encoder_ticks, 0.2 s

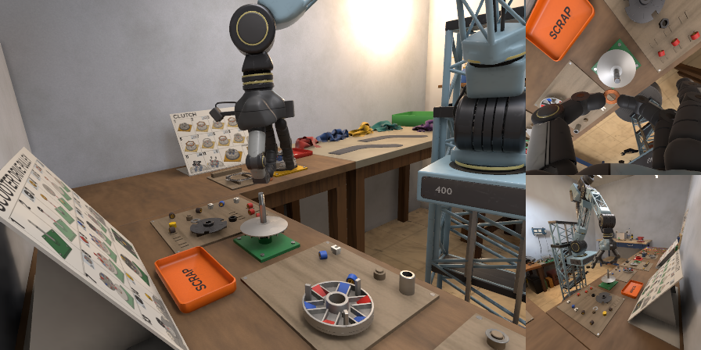R joints -6 18 -41 114 15 53 103, 538 -272 149, 0 1 -100, -83 -55 0, 17, tips 0 -24 158, 30 109 169, 0 16 160, -30 108 169. Torso joints 389. Base. Camera 950 187 321, -64 -73 -26, -73 67 -9
1985,2251,1576,3348,2217,2656,3219,17,0,-24,158,30,109,169,0,16,160,-30,108,169,389,0,0,2048

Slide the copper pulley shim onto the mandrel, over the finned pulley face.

2014,2278,1582,3343,2238,2637,3185,2,0,-21,156,30,109,169,0,12,158,-30,108,169,389,0,0,2048
